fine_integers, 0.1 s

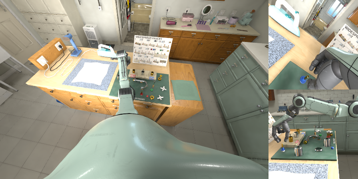R 853 -55 91, 0 0 -100, 93 -37 0, 25, tips 20 36 147, 30 79 149, 8 79 149, -14 49 79. Camera 100 -13 762, 55 -10 -83, -18 -98 0
85341,-5518,9127,-25984,-17648,28,2451,1968,3559,14737,3043,7923,14938,792,7917,14872,-1351,4857,7909

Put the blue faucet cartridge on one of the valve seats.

85504,-5242,9112,-25983,-17645,17,3295,1898,2984,14836,3064,8207,14989,787,8181,14946,-1353,4867,8000
